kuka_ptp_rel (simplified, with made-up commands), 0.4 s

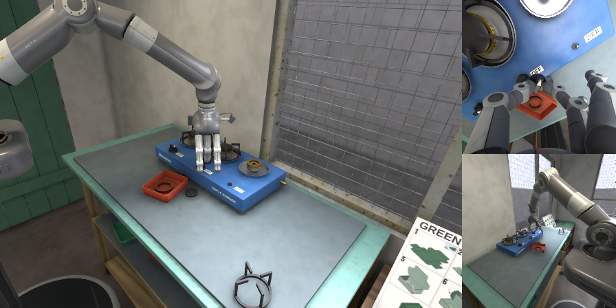R joints 0 49 -29 80 6 68 66, 675 -205 1024, 0 -1 -100, -47 -88 1, 13, tips 0 -19 176, 30 96 176, 0 17 180, -30 95 176. Torso joints 867. Base. Camera 193 -949 1515, 55 68 -48, 79 -61 5

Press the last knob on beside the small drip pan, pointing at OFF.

PTP_REL {A1 2.17, A2 4.09, A3 -3.70, A4 -5.80, A5 2.68, A6 4.40, A7 11.19}
GRIP(0.0)
